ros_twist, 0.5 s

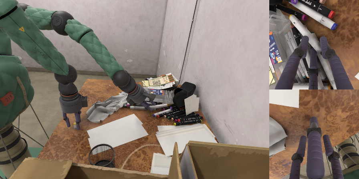R 480 -90 777, 0 0 -100, -26 -97 0, 43. L 828 64 786, 64 21 -74, -8 -94 -34, 26. Camera 726 -585 1274, 1 86 -52, 100 2 6

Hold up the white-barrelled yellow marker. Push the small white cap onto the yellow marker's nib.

right_twist: {linear: {x: 0.000, y: 0.001, z: 0.001}, angular: {x: 0.00, y: 0.01, z: 0.00}}
right_gripper: {position: 0.000}
left_twist: {linear: {x: 0.000, y: 0.000, z: 0.000}, angular: {x: 0.00, y: 0.00, z: 0.00}}
left_gripper: {position: 0.000}
